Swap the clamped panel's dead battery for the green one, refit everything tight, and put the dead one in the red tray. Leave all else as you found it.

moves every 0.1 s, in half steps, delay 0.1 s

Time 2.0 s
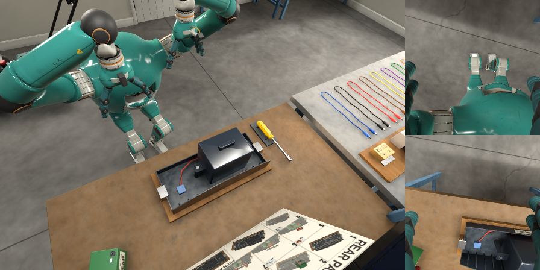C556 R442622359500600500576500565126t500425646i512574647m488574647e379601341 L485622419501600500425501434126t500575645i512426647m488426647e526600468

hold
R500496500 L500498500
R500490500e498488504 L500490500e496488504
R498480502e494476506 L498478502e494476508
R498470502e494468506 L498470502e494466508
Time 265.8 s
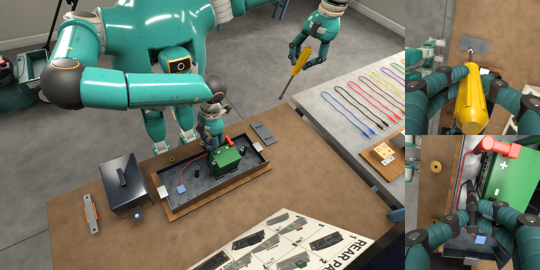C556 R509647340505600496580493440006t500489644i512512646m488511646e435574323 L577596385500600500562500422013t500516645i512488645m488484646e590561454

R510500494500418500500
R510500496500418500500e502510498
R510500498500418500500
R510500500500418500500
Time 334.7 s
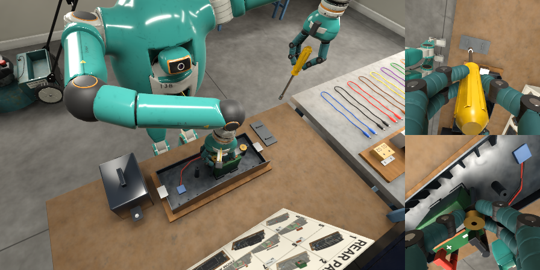C556 R514649324498600500401498513013t500484645i512511646m488518647e441582324 L577596385500600500562500422013t500516645i512488645m488484646e590561454

R500502504500618500500t500511496e498490500
R498502504500620500500
R498502504500620500500e496488500
R500502504500620500500
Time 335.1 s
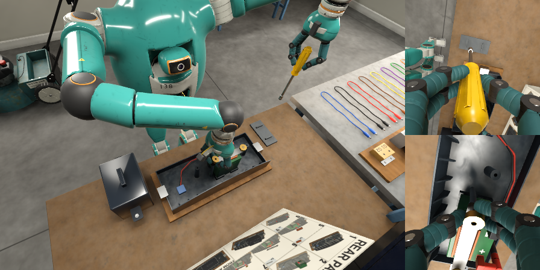C556 R514649324498600502437498578012t500484644i512510645m488517646e440581323 L577596385500600500562500422013t500516645i512488645m488484646e590562454

R500502504500620500500
R500502504500620498500t500511496i500498499e494484502
R500502504500622498500
R500498506500620500500i500499500m500490497
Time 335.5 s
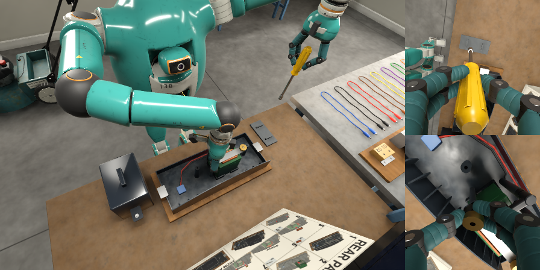C556 R513649324501600502533498595009t500484645i512508645m488514645e439577323 L577596385500600500562500422013t500516645i512488645m488484646e590561455

R502498508500620500500t500508497i500501500m500495498e500480504
R502498508500620498500t500507498i500502501m500497499e500474506
R502496506500620498500t500505498i500503501e502476506
R504496506500620498500t500504499i500499500m500499500
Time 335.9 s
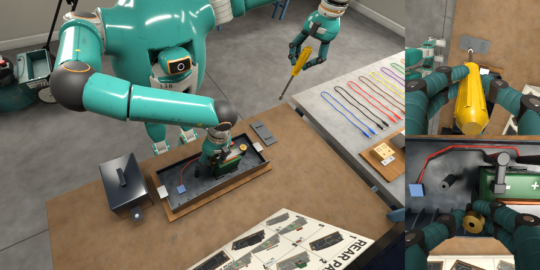C556 R512650325502600500594498533009t500484645i512509645m488513645e439573324 L577596385500600500562500422013t500516645i512488645m488484646e590561454

R504498506500620498500t500503499i500499500m500499500e506480508
R504498504500620498500i500499500
R504498504500620498500t500502499i500501500m500499500e512478512
R504500502500620498500t500501499m500501500
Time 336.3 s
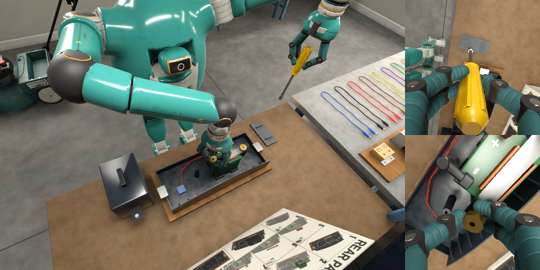C556 R513649326502600498584497446010t500484645i512509645m488514646e440569326 L577596386500600500562500422013t500516645i512488645m488484646e590561454

R504500502500618500500i500502500e514478514
R502500500500618500500t500501500i500501500m500499500
R502498500500620500500t500504499i500498500m500496499e514478514
R504500498500620498500i500497499
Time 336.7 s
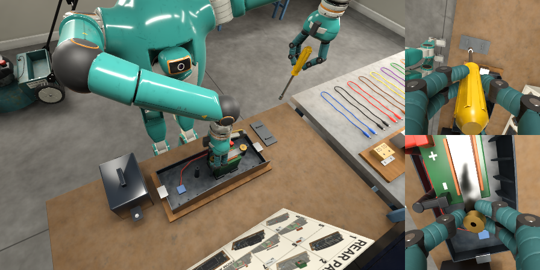C556 R514649326500600497511497401011t500484645i512511645m488515646e444564329 L577596385500600500562500422013t500516645i512488645m488484646e590562454

R502500498500620498500t500501500i500499500m500499500e516482516
R500498498500602500500t500498500i500502500m500502500
R500496498500518500500t500497500i500504500m500504500
R496500500500430500500t500496500i500505500m500506500e492510490
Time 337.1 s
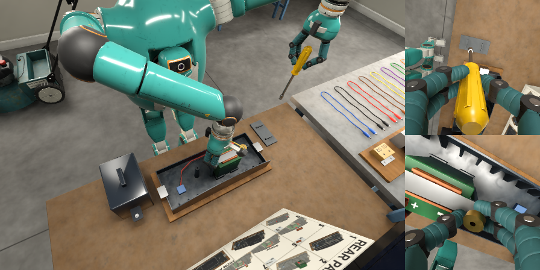C556 R514649326499600498439497420011t500484645i512510645m488515646e446562331 L577596386500600500562500422013t500516645i512488645m488484646e590561454

R496498500500390500500t500495500i500505500m500506500
R498498502500382500500t500495500i500509500m500505500
R498500502500380500500i500508501e486518486
R498500500500380500500t500498501
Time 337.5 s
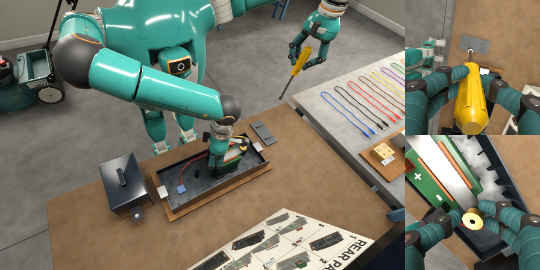C556 R514649326501600497516497401023t500479645i512518645m488521646e442565328 L577596385500600500562500422013t500516645i512488645m488484646e590562454

R498500498500380500500
R496500498500380502500t500499501e488520488
R498500498500382500500
R498500498500382500500e492518492
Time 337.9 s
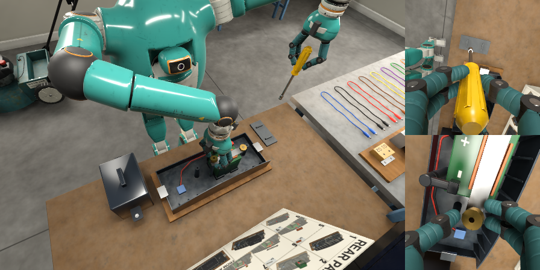C556 R513649326502600499587497451028t500477646i512522646m488522646e439570325 L577596385500600500562500422013t500516645i512488645m488484646e590562454

R498500496500380500500
R500500496500380500500
R500502496500382502500e500518494
R502500498500382502500
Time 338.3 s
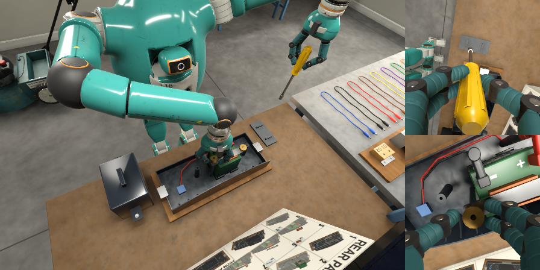C556 R513649325503600501596497527028t500477646i512522646m488522646e438574324 L577596386500600500562500422013t500516645i512488645m488484646e590561455

R504500498500380500500m500501501e504514498
R504500498500380500500
R502500498498380500500i500501500
R502502500500382500500e506514500
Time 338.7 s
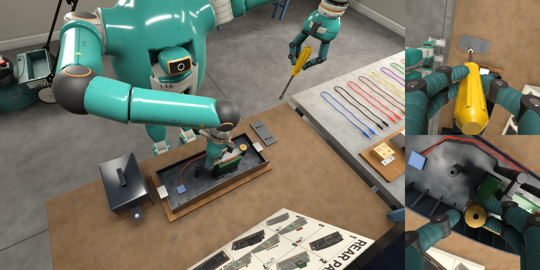C556 R513649325501600502528498596028t500477646i512522646m488523647e439579323 L577596386500600500562500422013t500516645i512488645m488484646e590562454

R504500500500382500500
R504498502500380500500
R502502502500380502500e508508502
R504500502500382500500t500505500i500496501m500495500
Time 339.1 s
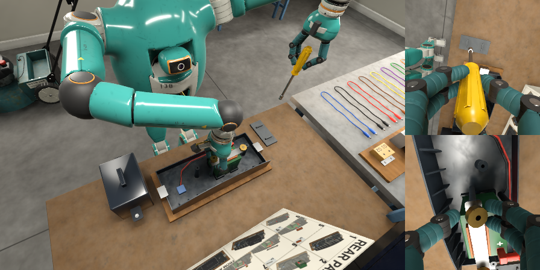C556 R514649325499600502442497582029t500477646i512523646m488523647e441581324 L577596385500600500562500422013t500516645i512488645m488484646e590562454

R502498502500382500500t500506500i500496501m500494500
R500500502500390500500i500495500m500494500e502504500
R500500502500430500500t500501499i500498499m500498499
R500500502500476500500t500508497i500492498m500493498
